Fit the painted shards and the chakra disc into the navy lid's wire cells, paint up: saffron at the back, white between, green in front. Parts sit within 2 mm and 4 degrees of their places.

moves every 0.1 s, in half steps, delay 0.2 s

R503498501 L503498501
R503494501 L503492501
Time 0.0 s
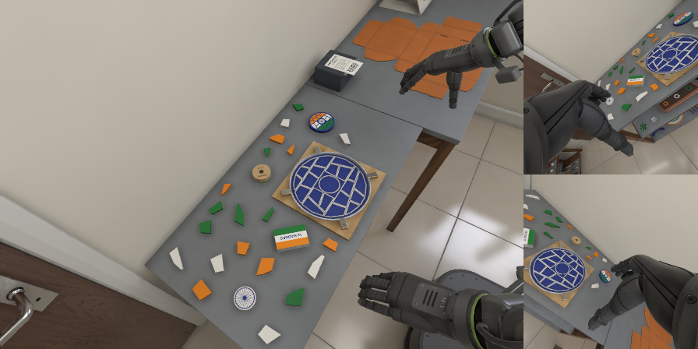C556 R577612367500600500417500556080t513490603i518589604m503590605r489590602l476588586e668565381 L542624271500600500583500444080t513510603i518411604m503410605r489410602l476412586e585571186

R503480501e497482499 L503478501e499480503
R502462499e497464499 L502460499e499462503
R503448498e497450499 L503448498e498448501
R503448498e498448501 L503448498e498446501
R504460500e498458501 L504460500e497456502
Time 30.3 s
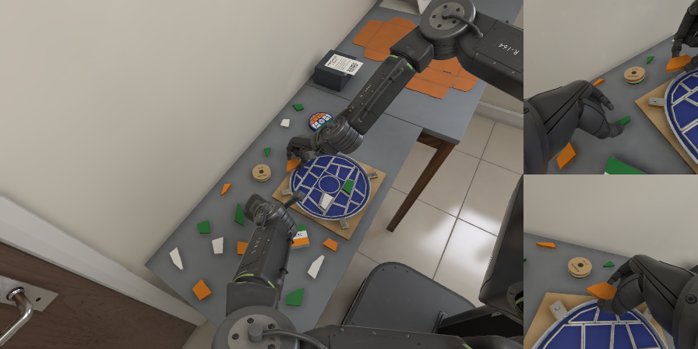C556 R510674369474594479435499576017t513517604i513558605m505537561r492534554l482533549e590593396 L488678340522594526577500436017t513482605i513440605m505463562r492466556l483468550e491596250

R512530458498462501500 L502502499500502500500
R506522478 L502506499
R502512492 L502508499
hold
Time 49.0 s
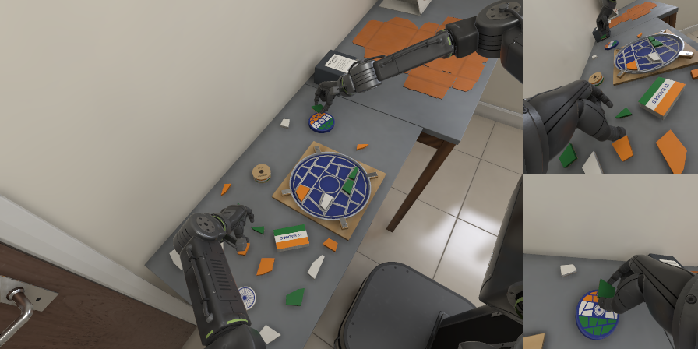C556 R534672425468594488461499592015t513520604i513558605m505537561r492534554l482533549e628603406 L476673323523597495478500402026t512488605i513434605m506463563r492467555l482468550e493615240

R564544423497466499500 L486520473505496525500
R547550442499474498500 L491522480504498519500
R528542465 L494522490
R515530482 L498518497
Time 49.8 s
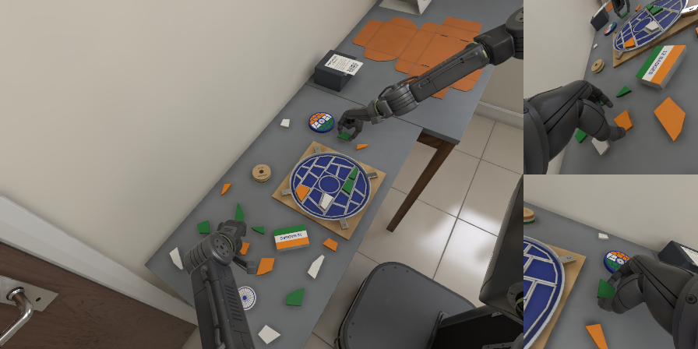C556 R551683405474594478435500576015t513520604i513558605m505537561r492534554l482533549e644605405 L471679317501600500481500402026t512488605i513434605m506463563r492467555l482468550e495616230

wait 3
R502508499498498501500t499503500i500497500m500500499 L500522496
R501516502r500501499l500500499 L500542496
R501520502t500503499i501496499m500500498 L500548496
R500516500i500497499m500500499r500500499 L501536497498498501500t500496500i500503500
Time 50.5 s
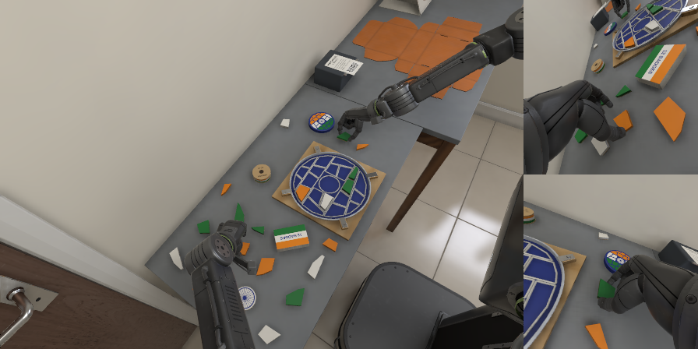C556 R551683405474594478435500576015t513520604i513558605m505537561r492534554l482533549e644605405 L471679317500600500481500402026t512488605i513434605m506463563r492467555l482468550e495616230

R502510499t500501500i500499500m500500501r500499500 Lt500494500i500505500
Rt500499500i500501500m500500501r500499501l500500501 L501506497
Ri500502500 Lt500494500i500505500
Rt500498500i500502500 Lt500495500i500505500
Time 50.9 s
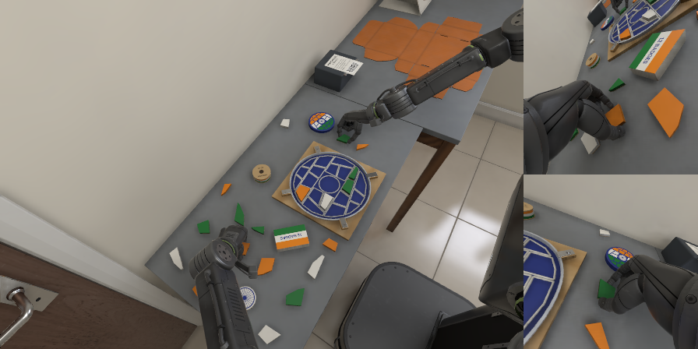C556 R551686405474594477434500575015t512520604i513558605m506537560r492534553l482533548e643607405 L470686316500600499482500402021t512484605i513438605m506463563r492467555l482468550e496619231

Rt500497500i500503500 Lt500498500i500501500
Lt500497499i500503499m500500498r500500499l500499499
Rt500497500i500502500 Lm500500497r500500498
L502498499t500494499i500506499l500500498e498494504
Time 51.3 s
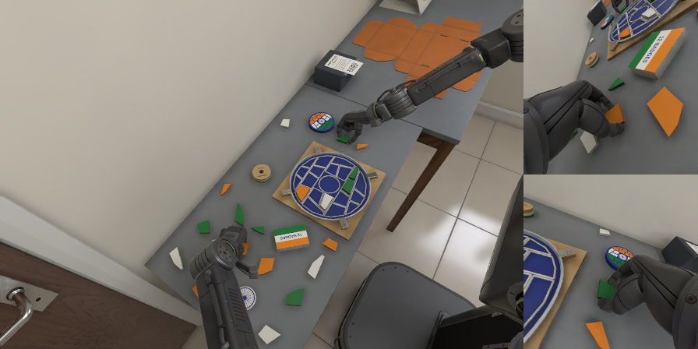C556 R551686405474594477434500575018t512518604i513561605m506537560r492533554l482533549e643607405 L470686316500600499482499402018t512482605i513439606m506463563r492467555l482468550e496619231

R500488500t500498500 L502488499m500500498r500499498
R500478500502498499500t500497500i500503500 L502476499500502500500
R500464500503486498500t501498500m500500501r500500501 L501466495500508500500
R501462497504470495500t501499500i500502500m500500502l500500501 L500462493502514499500
R499464498508446493500 L499466487502526499500
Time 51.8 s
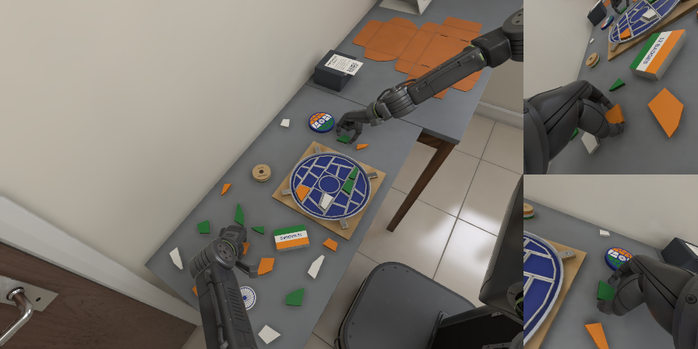C556 R551684405474594477434500575023t512514604i513564605m506537560r492533554l482533549e644605405 L470684316500600499481499402017t512481605i512439605m506463559r492466553l482467548e495617231

R498470497511426491500 L500472484502534499500
R496478498514418492500e465444507 L499480482500538500500e501502509
R496484500515420494500e462456506 L499488482500538500500e497498515
R495490503516424495500e473490505 L500494481500538500500e497498515
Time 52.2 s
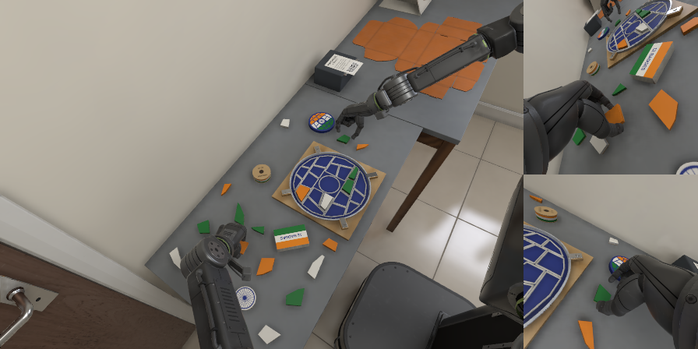C556 R551679405486596475414501551024t513514604i513565605m506537562r492533555l482533550e642598406 L470679314500600500467500406017t512481605i512439605m506463559r492466553l482467548e495616231

R496494500518414499500e486528499 L499498479500542500500
R497496495519400500500 L500498477500548500500
R499496491519388505500 L499500475500552500500
R499496491518384508500e459534501 L499502475500554500500e496498540
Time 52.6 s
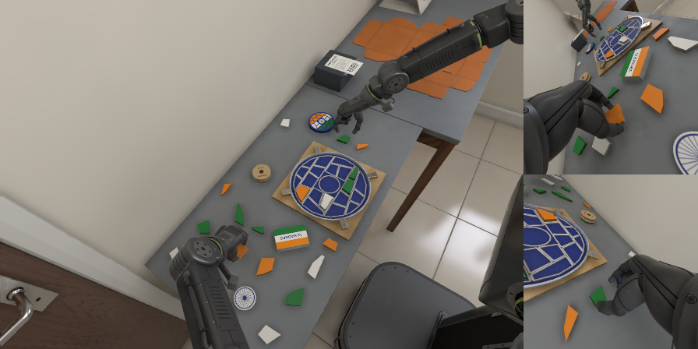C556 R551678405498598480401501514024t513514604i513565605m506537562r492533555l482533550e639597406 L470678312500600500449500414017t512481605i512439605m506463559r492466553l482467548e494616232

R500498493518388510500e452526501 L497506476500550500500e493490544
R501498495516398511500 L498510478498546501500e493488544
R501498495513418511500 L500514481498538501500e495490538
R502498496510438508500 L501516486498528501500e498496532
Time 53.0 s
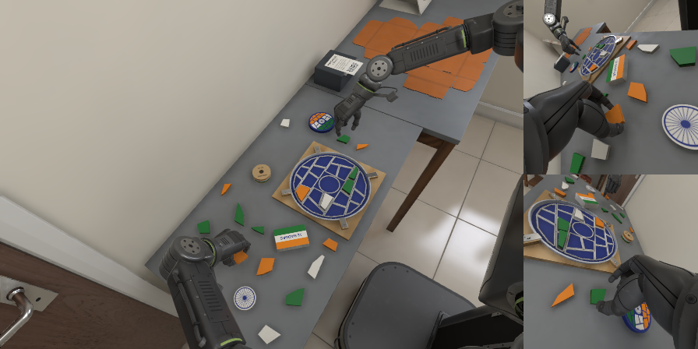C556 R551678405504600492412500452024t513514604i513565605m506537562r492533555l482533550e634603406 L469679308500600501426501433017t512481605i512439605m506463559r492466553l482467548e494616237

R501502497506464506500 L502514492500516500500e498500524
R502508499 L501514495e499498517
hold
L502504499
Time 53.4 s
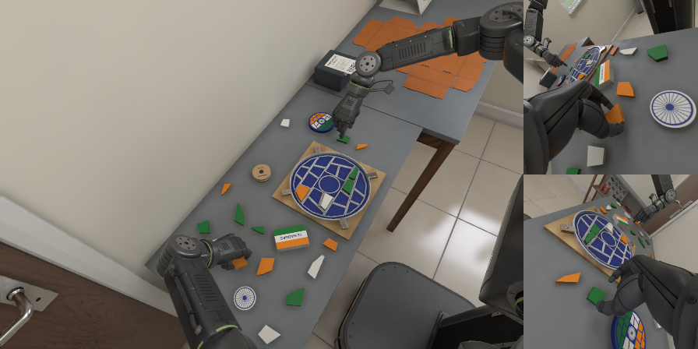C556 R551678405500600500439500421024t513514604i513565605m506537562r492533555l482533550e628606406 L469681305500600500415500448017t512481605i512439605m506463559r492466553l482467548e493615242

L502500499498500501500
hold
hold
hold
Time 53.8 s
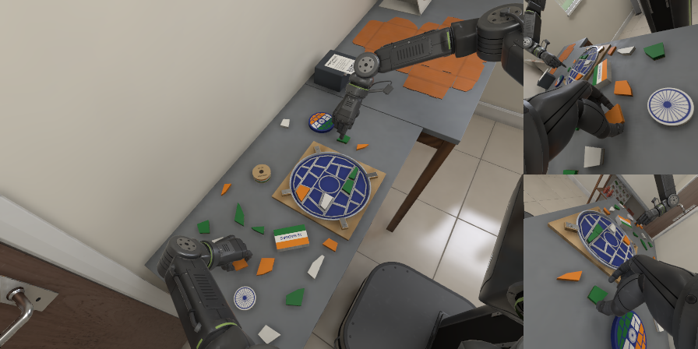C556 R551679405500600500440500420024t513514604i513565605m506537562r492533555l482533550e628606406 L469683305500600500414500449017t512481605i512439605m506463559r492466553l482467548e493614243

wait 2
R503522498500496500500 L502508499502502499500
R505542497500492500500 L501516497t499496499l500499500
R505548497 L502520499i501505499e502504515
R503534498t500503500i500497500 L502518499t500497500i501503500e501500513
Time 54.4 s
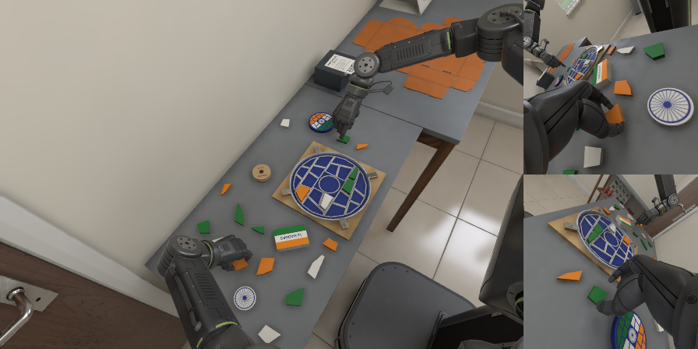C556 R551680405500600500441500419024t513514604i513565605m506537562r492533555l482533550e627607406 L469683305500600500414500449017t512481605i512439605m506463559r492466553l482467548e493615244

Rt500505500i500495500 Lt500499500i500501500l500501500
R502506496i500495500 Lt501500500i500499500
Rt500504500i500495500 Lt501501500i500499500
R502500499t500504500i500495500 Lt501502500i500498500
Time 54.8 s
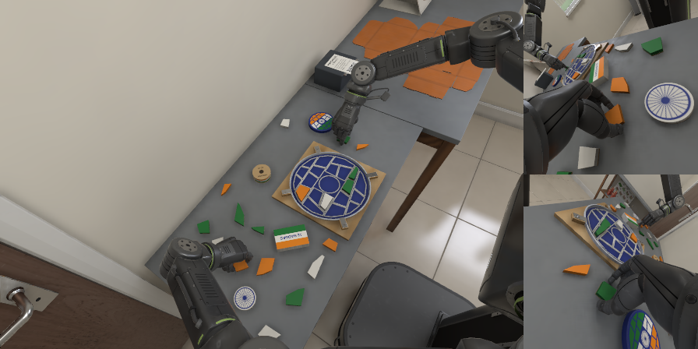C556 R551686405500600500443500418020t513516604i513562605m506537562r492533555l482533550e626610405 L469686305500600500414500449018t511482605i513439606m506463559r492466553l482467548e493615245

Ri500494500 Lt500503500i499497500
Rt500504500i500494500 Lt500504500i500497500
Rt500501500i500497499 Li500499500m500500502r500500501l500500501
Rm500500499r500501499l500500499 Lr500500502
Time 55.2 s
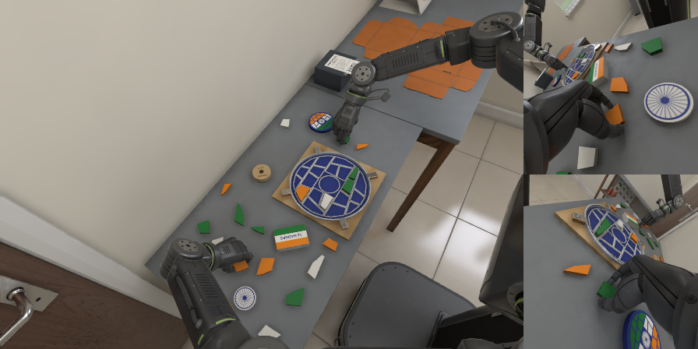C556 R551686404500600500443500418015t513520604i513558606m506537562r492533555l482533550e626610405 L469686305500600500414500449021t512484605i512437606m506463559r492466553l482467548e493615245

Rm500500498 Lt501500500m500500502l501500501
R502498499 Lm500500502l501500501
R502488499r500500499l501500499 L501488497r500500501l500500501
R501476495500502500500 L501474497t500501500i500498500
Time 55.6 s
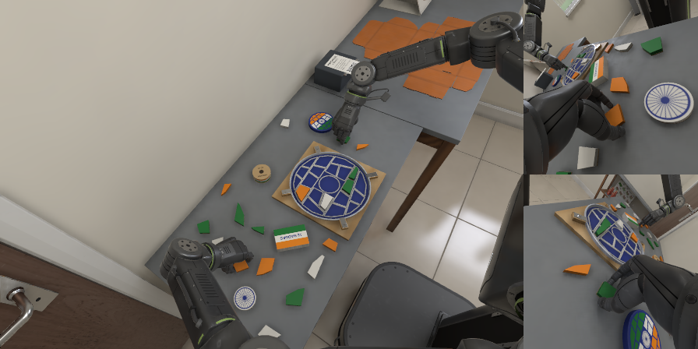C556 R551686404500600500443500418015t513520605i512558605m506537561r492534554l482533549e626610405 L469686305500600500414500449024t512486605i512436606m506463561r492466554l482468549e493615245

R502452480500514500500 L493452492504498502500
R502434460500530500500e541458506 L486436488505496504500i500499500
R502430429502554499500 L472432477510492506500
R500440402502574499500 L462440471511490507500
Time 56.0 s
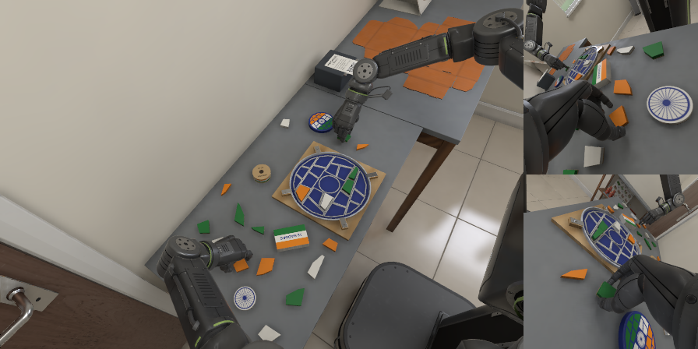C556 R551680402500600500437500422015t513519605i512557605m506537560r492534553l483533548e630606406 L468680305499600501414500449025t513487605i512434606m506463562r492466555l482468550e493612242

R500460391500582500500 L457462467514488508500
R500476391498580504500 L457478470514488508500
R501488392497576502500 L459492471512490509500
R500496391497578502500 L459498471513490511500
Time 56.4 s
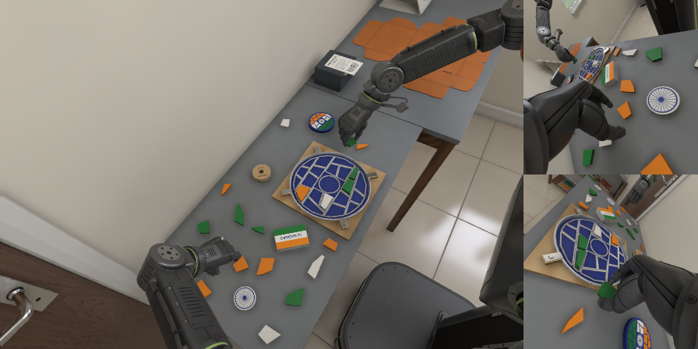C556 R552673389502600502413503450015t513519605i512557605m506537560r492534553l483533548e637599406 L462672301495600507417500444026t513487605i512434606m506463562r492466555l482468550e492609237

R498502387498582504500 L458504469513490511500
R496506384500590504500 L455508466514488512500e503504482
R495512382501594506500 L452514466514486512500e502506487
R494520387501590506500 L454520469514488512500
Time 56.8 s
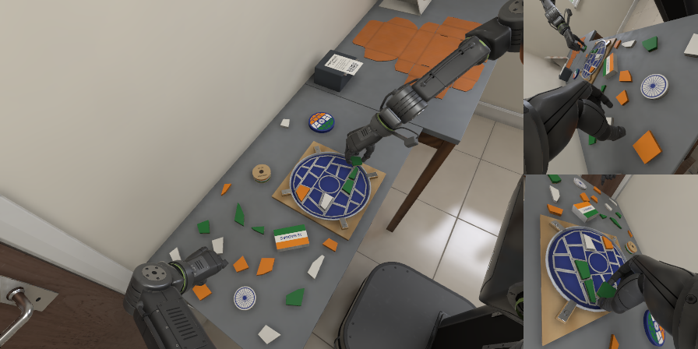C556 R552673370503600500400503492015t513519605i512557605m506537560r492534553l483533548e637601406 L455672296489598514421500439026t513487605i512434606m506463562r492466555l482468550e493609232

R495526401499576505500e360566471 L463526473511490510500
R498530429498556504500e348494471 L474528480509492507500
R501528462501532502500e381462480 L487524489
R503520489 L495516496
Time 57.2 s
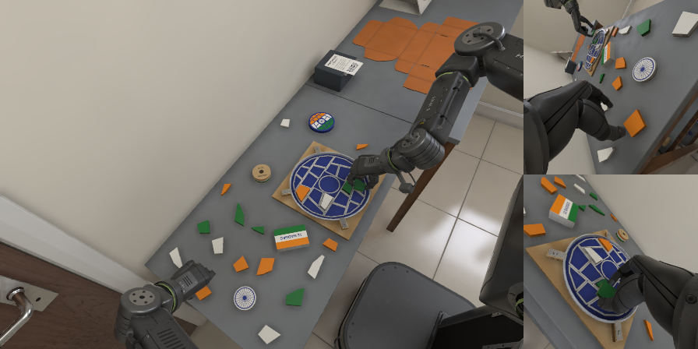C556 R551677350500600499410501543015t513519605i512557605m506537560r492534553l483533548e613614403 L447677291482596521425500434026t513487605i512434606m506463562r492466555l482468550e494612230

L502508499
R504504502
hold
hold
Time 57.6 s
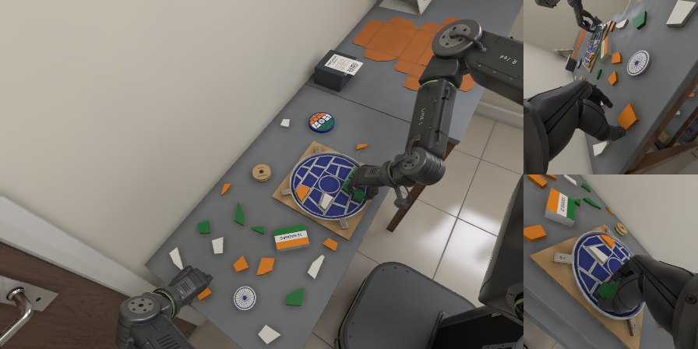C556 R551680349500600500413500549015t513519605i512557605m506537560r492534553l483533548e605610401 L446679290481596522426501433026t513487605i512434606m506463562r492466555l482468550e494613230

hold
hold
hold
R504500502 L504496502
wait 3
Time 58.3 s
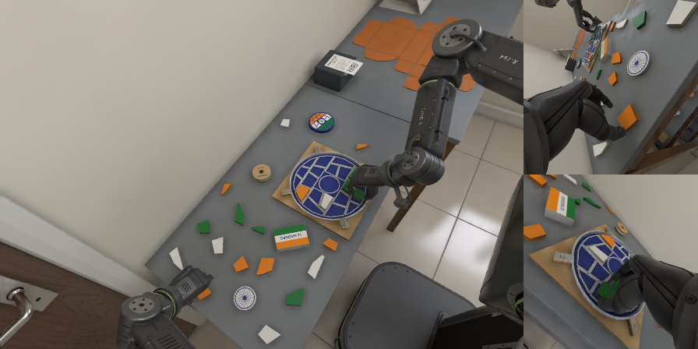C556 R551680349500600500413500548015t513519605i512557605m506537560r492534553l483533548e605610401 L446679290481596522426501433026t513487605i512434606m506463562r492466555l482468550e494613230

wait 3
R498502501500502500500
R496504500
R496506500
R497506499
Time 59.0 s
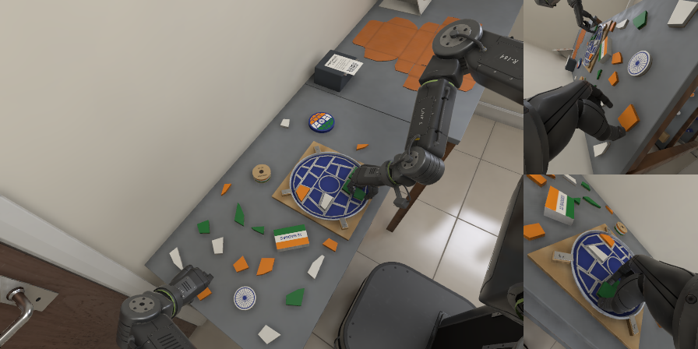C556 R551680349500600500413500549015t513519605i512557605m506537560r492534553l483533548e605610401 L446679291481596522426501433026t513487605i512434606m506463562r492466555l482468550e494613230

Rt500501500i500499500
Rt500499500i500501500
Rt500498500i500502500
Rt500498500i500502500
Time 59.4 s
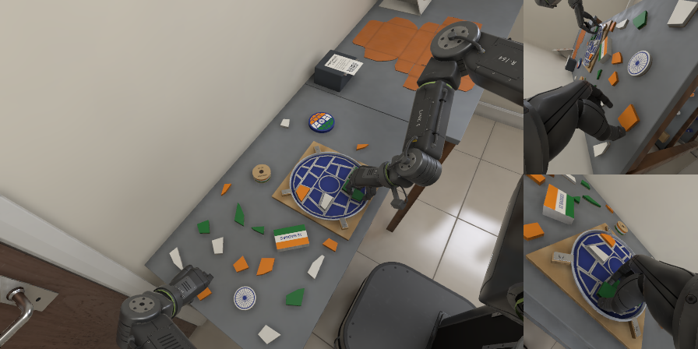C556 R550681349500600500413500549015t513519605i512558605m506537560r492534553l483533548e604611401 L446679291481596522426501433026t513487605i512434606m506463562r492466555l482468550e494613230

Rt500497500i500503500
Rt500498500i500503500m500500501r500500501l500500501
Rt500499500r500500502
R503498501m500500502l500500501
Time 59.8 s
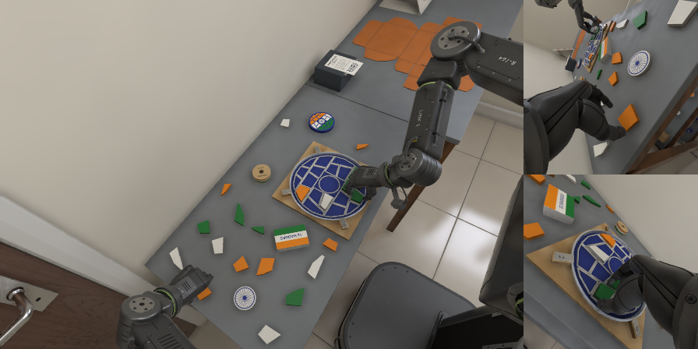C556 R550681349500600500413500549019t513516605i512561605m506537560r492534553l483533548e604611401 L446679291481596522426501433026t513487605i512434606m506463562r492466555l482468550e494613230

R503488501l500500501
R503478501t500504500i500497500
R500466504500496500500t500506500i500495500
R499460510500490500500t500506500i500495500
R497462518500480500500t500505500i500495500
